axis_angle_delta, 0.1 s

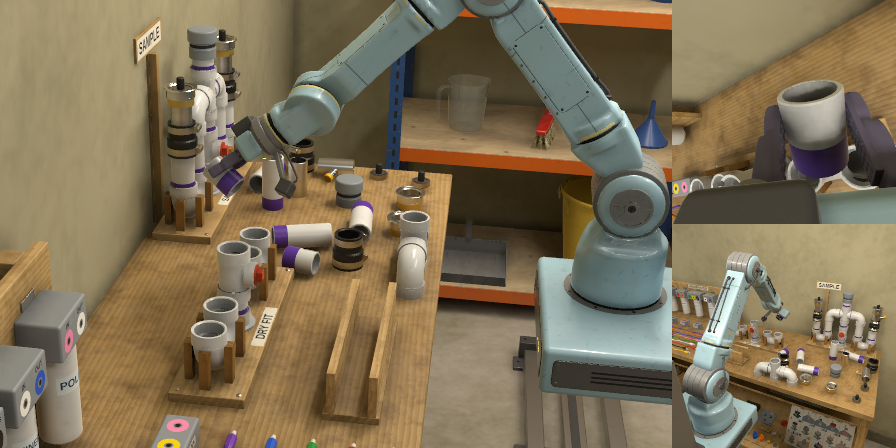R 717 53 214, 79 13 -60, -11 -93 -35, 40. Base. Camera 320 1687 903, 11 -90 -42, -99 -14 3

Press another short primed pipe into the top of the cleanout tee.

position: -1.6 1.4 0.8; rotation: -0.11 -0.55 0.83 9.5; gripper: 2.6
base: 0.0 0.0 0.0
